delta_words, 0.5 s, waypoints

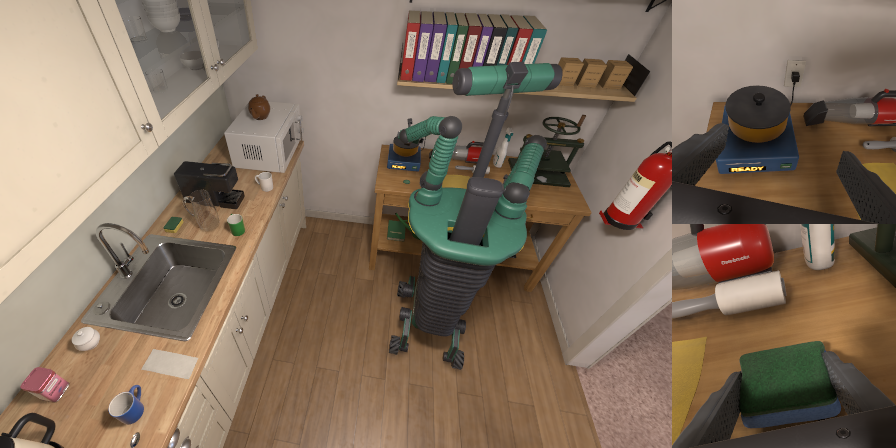R 989 1365 1732, 10 50 86, 99 0 -12, 77. L 433 1031 1751, 31 52 80, 91 8 -40, 110. Base. Camera 2251, 0 70 71, 100 0 0

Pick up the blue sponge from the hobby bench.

R up 16 near 2 tipaway 0 close 1 L right 0 B500500500
